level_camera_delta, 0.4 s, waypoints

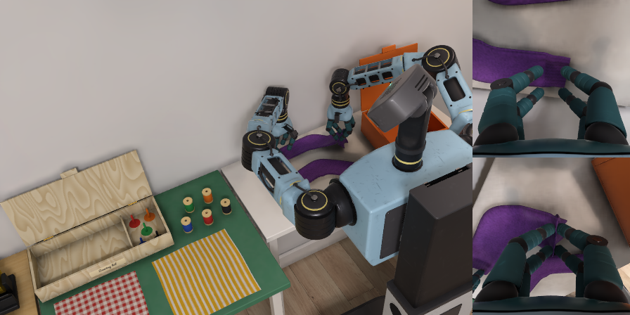R 223 1182 1308, 0 100 -1, 93 -1 -37, 0, tips 19 -2 131, 19 14 131, -19 11 132, -19 -5 131. L 16 1197 1283, 1 100 0, -83 0 -55, 23, tips 19 20 131, 19 -19 132, -19 -19 131, -19 19 131. Base. Camera 2042, -8 69 72, 99 12 0

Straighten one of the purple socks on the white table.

R500500500500500500501t500531476i500455464m500455463r500542461 L501518503500500500506t500502500i500496500m500496500r500504500 B500500500
